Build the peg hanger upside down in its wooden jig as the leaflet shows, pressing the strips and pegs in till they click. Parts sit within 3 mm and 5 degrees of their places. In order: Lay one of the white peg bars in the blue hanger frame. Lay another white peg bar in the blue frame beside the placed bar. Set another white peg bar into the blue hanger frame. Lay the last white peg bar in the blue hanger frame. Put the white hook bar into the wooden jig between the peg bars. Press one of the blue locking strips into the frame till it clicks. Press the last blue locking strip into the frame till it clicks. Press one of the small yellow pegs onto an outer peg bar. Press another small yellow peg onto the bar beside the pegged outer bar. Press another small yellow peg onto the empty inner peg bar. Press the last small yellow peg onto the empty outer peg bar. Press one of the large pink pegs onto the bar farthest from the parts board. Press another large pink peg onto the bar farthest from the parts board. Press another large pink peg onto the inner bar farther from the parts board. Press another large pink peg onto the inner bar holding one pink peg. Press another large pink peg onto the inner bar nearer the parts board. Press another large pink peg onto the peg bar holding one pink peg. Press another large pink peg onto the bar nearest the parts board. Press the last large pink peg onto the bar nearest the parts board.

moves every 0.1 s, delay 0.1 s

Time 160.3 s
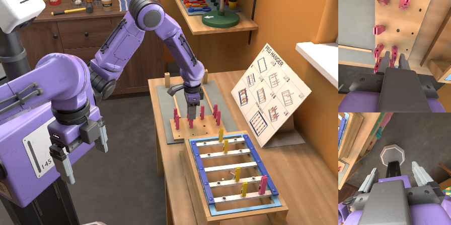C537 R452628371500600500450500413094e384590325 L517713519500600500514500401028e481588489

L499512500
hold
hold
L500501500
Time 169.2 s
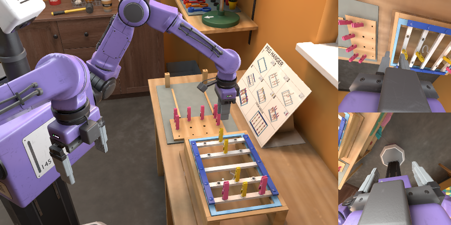C537 R452628371500600500450500413094e384590325 L544681483500600500515500401028e473581483

L504517574
L504522572
L504530565
L503537556
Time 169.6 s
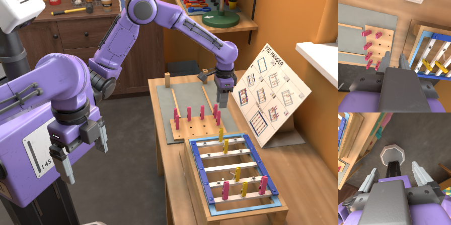C537 R452628371500600500450500413094e384590325 L546686506500600500514500401028e476585494

L502541541
L502540527
L501532514
L500523506
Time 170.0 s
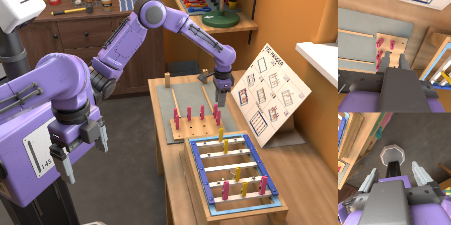C537 R452628371500600500450500413094e384590325 L547698521500600500514500401028e482593503

L500513502500500500500
L500506500
hold
hold
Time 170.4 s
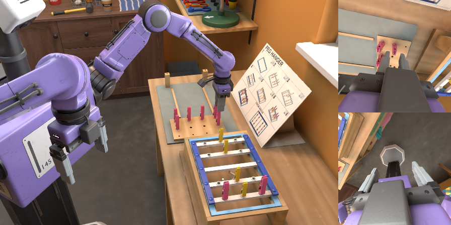C537 R452628371500600500450500413094e384590325 L547704523500600500514500401028e484596504

hold
L500504500
L500509500
L500517501
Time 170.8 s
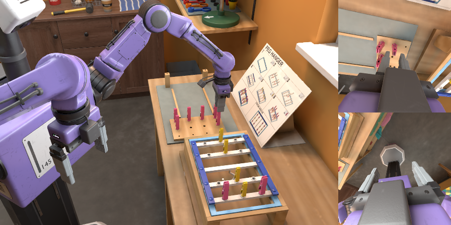C537 R452628371500600500450500413094e384590325 L547705523500600500514500401028e485596504

L500523501
L500525501
L500524500
L500518499
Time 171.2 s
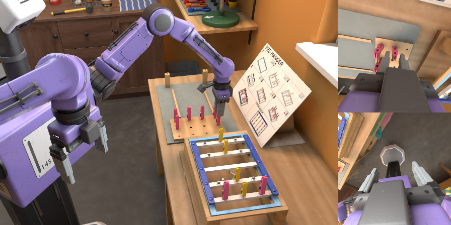C537 R452628371500600500450500413094e384590325 L547712523500600500514500401028e488600505

L500512499
L499507500
hold
hold
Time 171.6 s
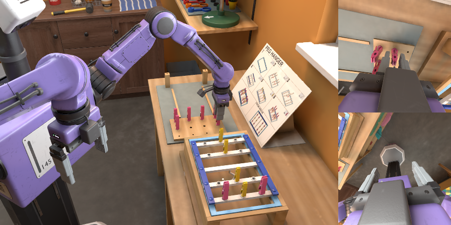C537 R452628371500600500450500413094e384590325 L547716523500600500514500401028e489602505

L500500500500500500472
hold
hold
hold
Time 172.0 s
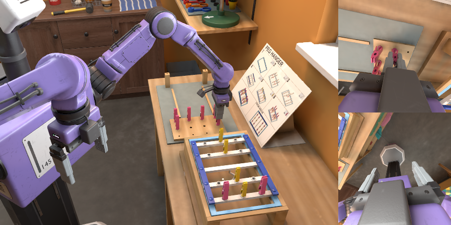C537 R452628371500600500450500413094e384590325 L547716523500600500514500401013e489602506

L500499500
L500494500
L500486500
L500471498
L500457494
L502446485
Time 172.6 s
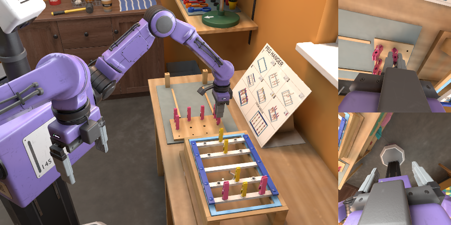C537 R452628371500600500450500413094e384590325 L547711523500600500514500401014e486598504

L504442474
L507446461
L509453450
L511463442
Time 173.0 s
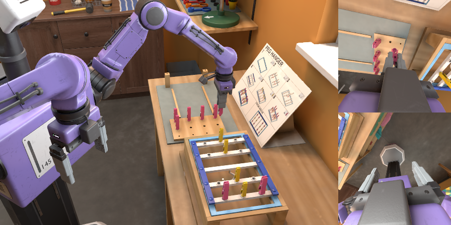C537 R452628371500600500450500413094e384590325 L548695516500600500514500401013e482591499

L512472436
L512480432
L513487430
L513491428499499500500
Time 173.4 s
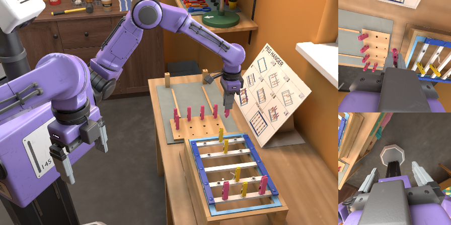C537 R452628371500600500450500413094e384590325 L551685497500600501514501401013e480586489

L513494428
L513495428
L513495428
L513496427
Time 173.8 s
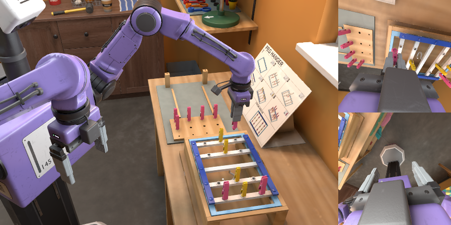C537 R452628371500600500450500413094e384590325 L555682475500600500515500401013e481587477

L513496427
L513497428
L513499429
L512502431
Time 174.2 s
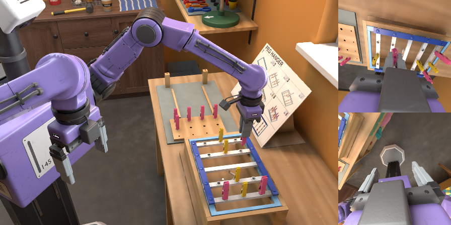C537 R452628371500600500450500413094e384590325 L559681452500600500515500401013e484591466

L511505435
L509510445
L507514458
L505515474
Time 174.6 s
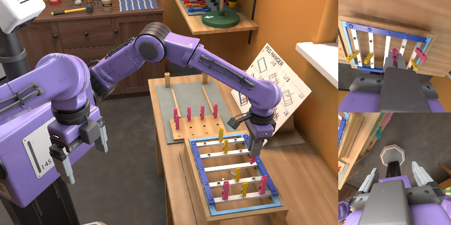C537 R452628371500600500450500413094e384590325 L562682429500600500515500401013e488600454

L503514486
hold
hold
hold
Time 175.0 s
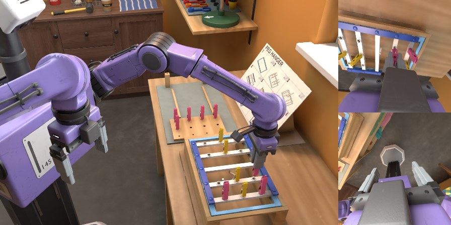C537 R452628371500600500450500413094e384590325 L563686424500600500515500401013e489603452

hold
L500502501
L500503501
L500506501
L500508500
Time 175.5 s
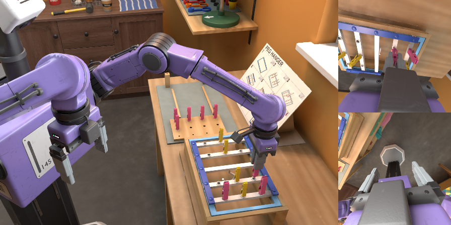C537 R452628371500600500450500413094e384590325 L563687424500600500515500401013e489603452

L500511500
L500512500
L500512500
L499512500
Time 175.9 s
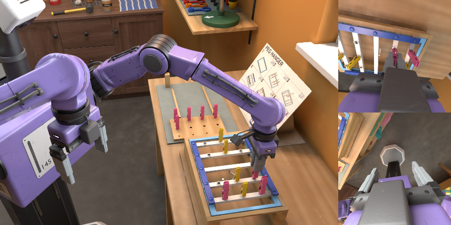C537 R452628371500600500450500413094e384590325 L563690424500600500515500401013e490604452

L499512500
L500515500501500500500
L500517500
L500518500
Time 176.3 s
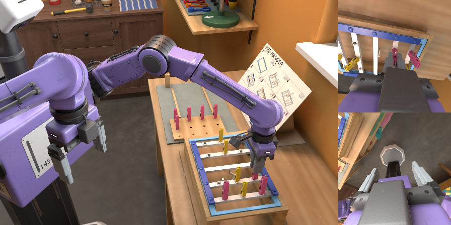C537 R451628371501600500450500413094e384590325 L563691424502600500515499401013e490605451

L500518500
L500516500
L500509500
L500502500
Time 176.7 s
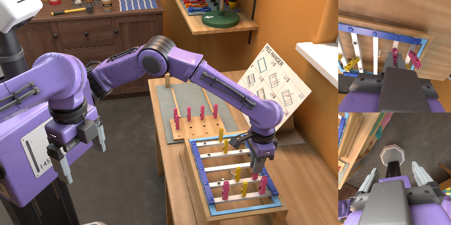C537 R451628371501600500450500413094e384590325 L563691424502600500515500401013e490605451

L500500500
hold
hold
hold
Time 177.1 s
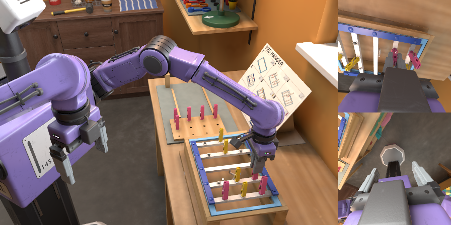C537 R452628371500600500450500413094e384590325 L563691424501600501515500401013e490605451

hold
L500500500500500500515
hold
hold
hold
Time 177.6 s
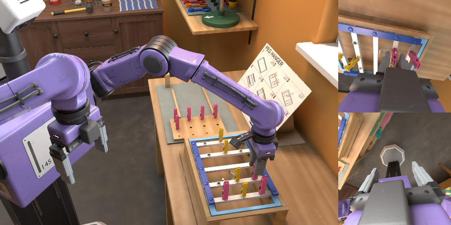C537 R452628371500600500450500413094e384590325 L563691424500600501515501401028e490605451

L500498500
L500493500
L500485501
L497472504
L493462510
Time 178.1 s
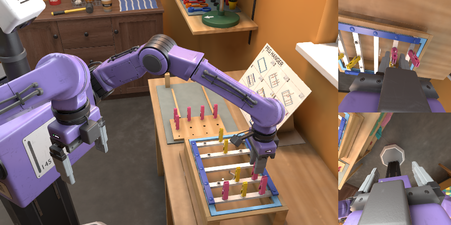C537 R452628371500600500450500413094e384590325 L563689424500600501515501401028e489604452

L483461524
L473467539
L464480552
L459491559
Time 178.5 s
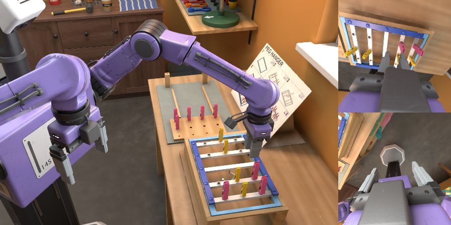C537 R452628371500600500450500413094e384590325 L558677432501600500515500401028e484595456

L456502562
L455508563
L455512563
L455514563
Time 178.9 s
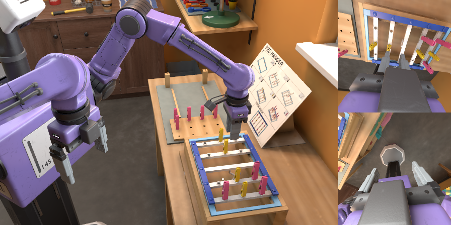C537 R452628371500600500450500413094e384590325 L545677452501600500515500401028e474583466

L455515563
L455515563
L455516563
L456516562500501501500e478491518
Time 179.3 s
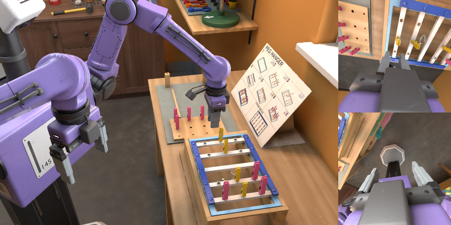C537 R452628371500600500450500413094e384590325 L530682474501600500515500401028e463576479

L456517562e481493506
L456517562e486495497
L456518562e493497495
L457520561e501500496
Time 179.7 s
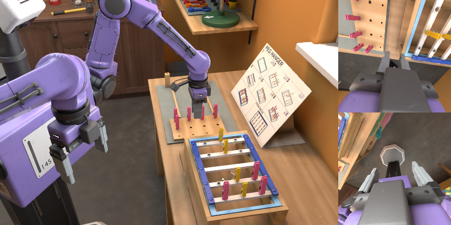C537 R452628371500600500450500413094e384590325 L519687492500600499514499401028e459575481

L459524559e510503498
L463528555e518507502
L470531544e525510505
L478532533e526512510
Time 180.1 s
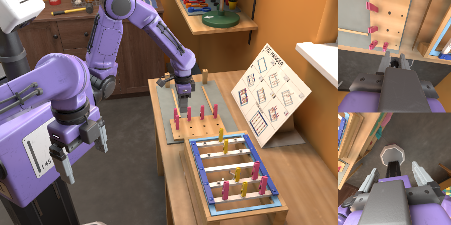C537 R452628371500600500450500413094e384590325 L507695510500600499514499401028e460575481

L486528521e523511511
L493521511
L497512505
L499506502
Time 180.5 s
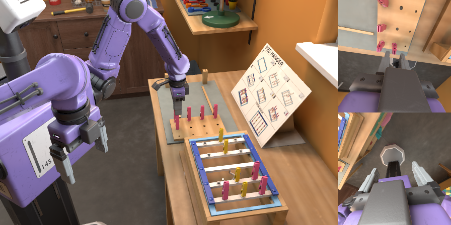C537 R452628371500600500450500413094e384590325 L502704516500600500514500401028e468579485

hold
hold
hold
L500504499
L500509499
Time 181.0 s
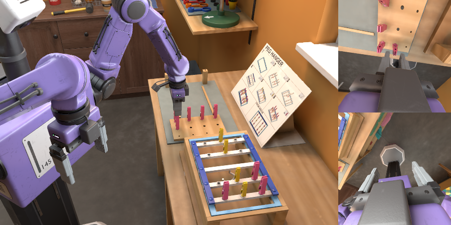C537 R452628371500600500450500413094e384590325 L502704517500600500514500401028e469579485

L500517499
L500523500
L500525500
L500523500
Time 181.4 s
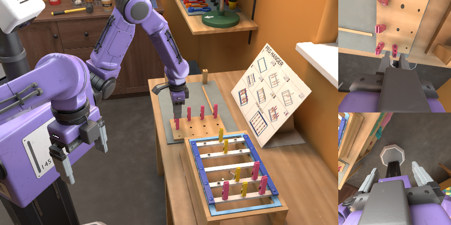C537 R452628371500600500450500413094e384590325 L502709516500600500514500401028e473582489

L500518500
L500512499
L500507499
hold
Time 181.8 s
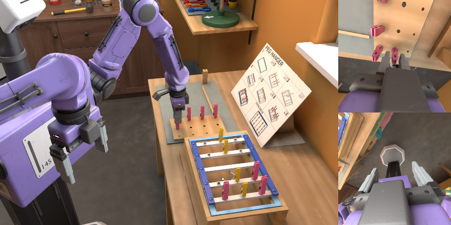C537 R452628371500600500450500413094e384590325 L502715516500600500514500401028e476584491

hold
L500500500500500500472
hold
hold
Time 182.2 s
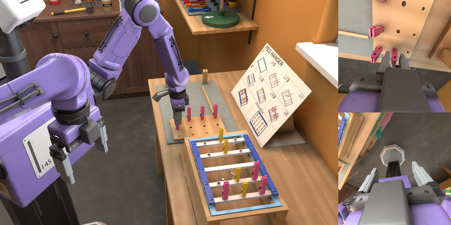C537 R452628371500600500450500413094e384590325 L502716516500600500514500401020e476585492

hold
L500499500
L500494500
L500485500
L500470498
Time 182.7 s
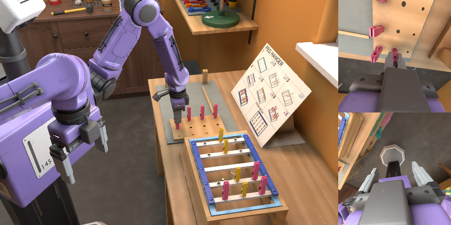C537 R452628371500600500450500413094e384590325 L502715516500600500514500401013e476584492

L501456494
L504445485e466478452
L508440474e467484435
L513444461e469491428
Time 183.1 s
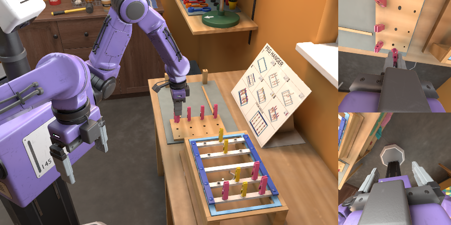C537 R452628371500600500450500413094e384590325 L503701514500600500514500401013e468579483

L518452449e470497434
L521462441e472501445
L523471436e474503457
L523479433e478504467
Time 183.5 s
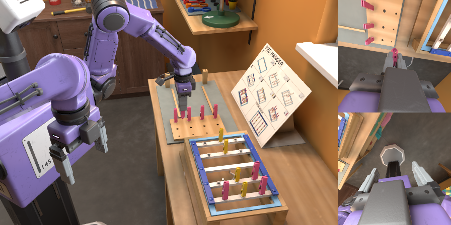C537 R452628371500600500450500413094e384590325 L509685496500600501514501401013e456577459

L524485430
L525489429499499500500
L525492428e493504487
L525493427e499500499
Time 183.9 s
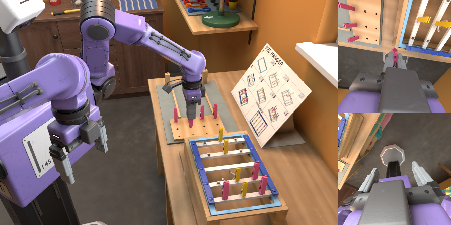C537 R452628371500600500450500413094e384590325 L515681477500600501514501401013e451578452

L525493427e504499505
L526493428e509500505
L526494428e515503504
L526496427e520506501
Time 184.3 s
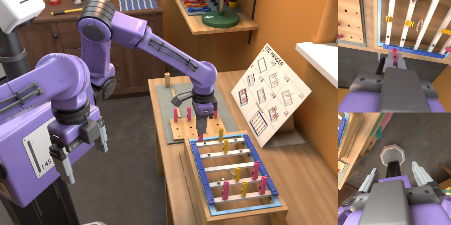C537 R452628371500600500450500413094e384590325 L523679455500600501515501401013e451579451

L525498427e525509499
L524503430e527513494
L522509435e530516493
L519516447e529517491
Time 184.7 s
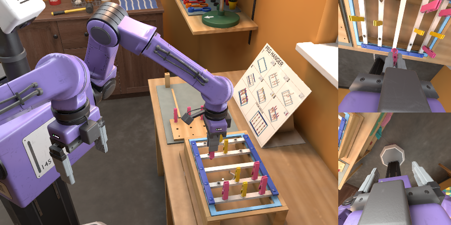C537 R452628371500600500450500413094e384590325 L530678433500600501515501401013e458581450

L514522460
L509522475
L504518487
L502511495
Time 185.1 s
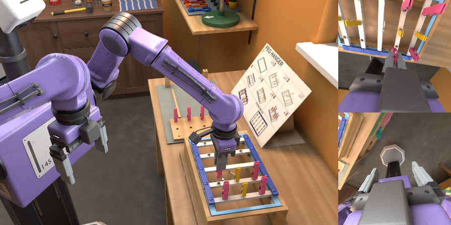C537 R452628371500600500450500413094e384590325 L534685421500600501515501401013e466586446

hold
hold
L500501500
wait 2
L500501500
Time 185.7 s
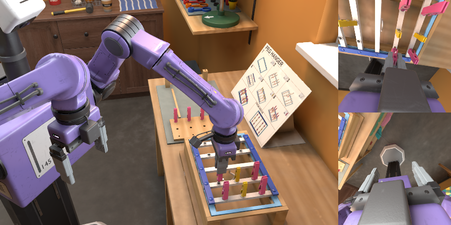C537 R452628371500600500450500413094e384590325 L534687420500600500515500401013e467588446

L501503499
L501506499
L501509500
L500511500
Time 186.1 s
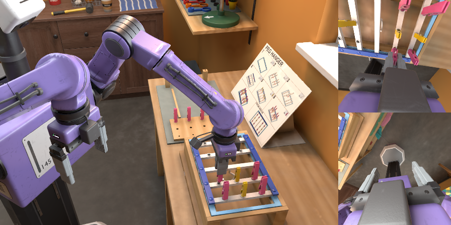C537 R452628371500600500450500413094e384590325 L535688420500600500515500401013e468588445

L500511500
L500511500
L500512500
L500514500
